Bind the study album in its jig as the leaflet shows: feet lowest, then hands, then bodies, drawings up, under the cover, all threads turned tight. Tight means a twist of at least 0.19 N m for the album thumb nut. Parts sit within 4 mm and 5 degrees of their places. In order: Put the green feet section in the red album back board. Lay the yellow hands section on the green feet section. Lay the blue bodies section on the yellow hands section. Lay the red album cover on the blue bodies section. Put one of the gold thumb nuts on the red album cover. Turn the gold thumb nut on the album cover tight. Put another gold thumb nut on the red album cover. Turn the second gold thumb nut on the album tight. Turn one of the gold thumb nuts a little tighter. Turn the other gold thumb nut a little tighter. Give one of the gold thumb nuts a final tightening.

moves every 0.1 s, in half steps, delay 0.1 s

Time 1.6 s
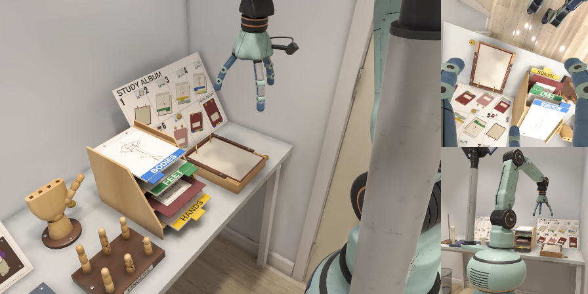C536 R519592440500600500428500431142t500418647i571541647m429541647e558501367

hold
B497500500
B489499500
B479499500
B468498500
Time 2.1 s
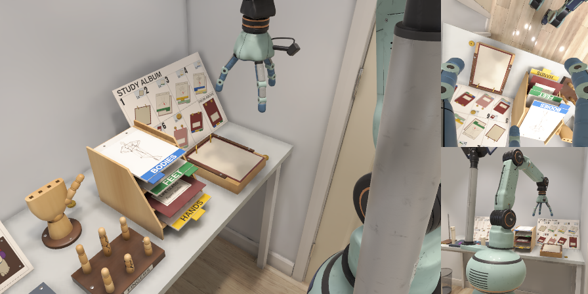C536 R521593438501600500428500431142t500418647i571541647m429541647e560501366

B459498500
B451498500
B444497500
B439496500
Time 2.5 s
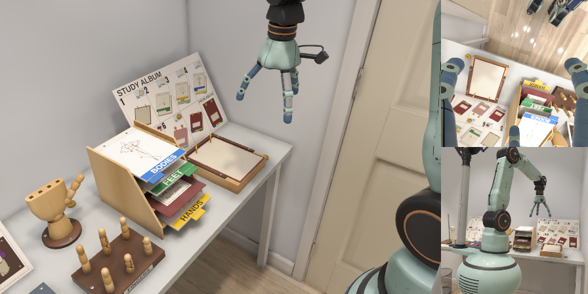C536 R535592425500600500428500431142t500418647i571541647m429541647e572501354

B436496500
B434497500
B433497500
B436497500
